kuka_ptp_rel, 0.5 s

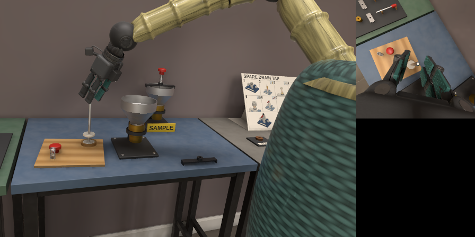R joints 136 7 47 97 115 37 47, 805 143 974, 44 22 -87, 45 -89 0, 37. Torso joints 489. Camera -60 537 1215, 70 -65 -30, -64 -75 13

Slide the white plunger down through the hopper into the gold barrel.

PTP_REL {A1 -0.39, A2 -0.21, A3 -0.03, A4 -0.38, A5 -0.02, A6 -0.03, A7 -0.08}
GRIP(0.0)
